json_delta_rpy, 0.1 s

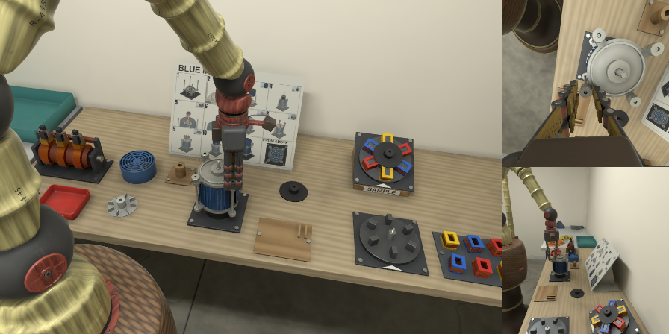R 495 -36 982, 0 0 -100, 80 59 0, 26. Base. Camera -72 -399 1614, 66 36 -66, 51 -86 4

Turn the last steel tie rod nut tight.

{"arm": {"rotation": {"roll": -0.1, "pitch": 0.2, "yaw": 8.9}}}
